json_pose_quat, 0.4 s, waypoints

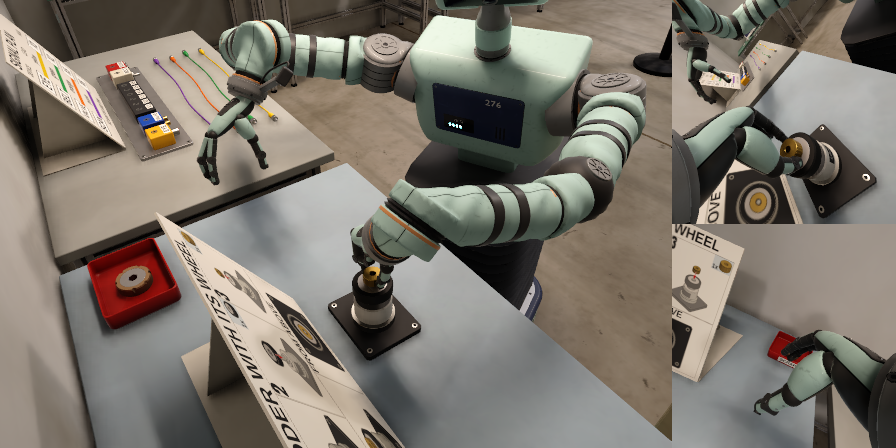R 599 -234 176, 21 35 -91, 87 -50 1, 70, tips 13 -2 105, 18 81 106, 4 81 106. L 630 35 104, 0 -1 -100, 41 91 0, 13, tips 13 -21 104, 12 -57 105, 6 -37 53. Base. Camera 1042 286 619, -61 -45 -65, -55 83 -6
{"right": {"position": [0.599, -0.234, 0.176], "rotation": [0.102, -0.845, -0.492, -0.184], "gripper": 0.070, "thumb": [0.013, -0.002, 0.105], "index": [0.018, 0.081, 0.106], "middle": [0.004, 0.081, 0.106]}, "left": {"position": [0.630, 0.035, 0.104], "rotation": [0.001, 0.208, 0.978, -0.003], "gripper": 0.013, "thumb": [0.013, -0.021, 0.104], "index": [0.012, -0.057, 0.105], "middle": [0.006, -0.037, 0.053]}, "base": [0.000, 0.000, 0.000]}

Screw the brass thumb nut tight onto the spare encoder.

{"left": {"position": [0.629, 0.035, 0.104], "rotation": [-0.002, 0.104, 0.995, 0.000], "gripper": 0.014, "thumb": [0.013, -0.020, 0.104], "index": [0.012, -0.058, 0.105], "middle": [0.006, -0.038, 0.053]}}
